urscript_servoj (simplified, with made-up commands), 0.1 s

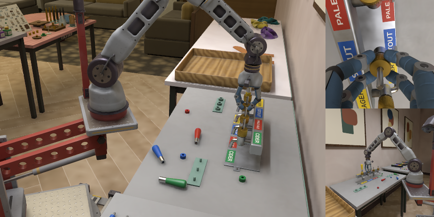R joints 24 33 97 0 50 -163, 840 -236 129, 1 0 -100, -76 65 -1, 12, tips 18 -14 147, 18 14 147, -18 16 147, -18 -13 147. Torso joints 316. Base. Camera 130 -1254 700, 29 85 -45, 95 -31 2
servoj([0.4185, 0.5698, 1.6920, 0.0008, 0.8703, -2.8521])
rq_move(231)
set_thumb([0.018, -0.014, 0.147])
set_index([0.018, 0.014, 0.147])
set_middle([-0.018, 0.016, 0.147])
set_ring([-0.018, -0.013, 0.147])
set_torso([0.316])
set_base([0.000, 0.000, 0.0000])

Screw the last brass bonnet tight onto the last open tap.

servoj([0.4178, 0.5723, 1.6875, -0.0012, 0.8778, -2.4200])
rq_move(255)
set_thumb([0.018, -0.002, 0.142])
set_index([0.018, -0.002, 0.139])
set_middle([-0.018, 0.000, 0.140])
set_ring([-0.018, 0.002, 0.140])
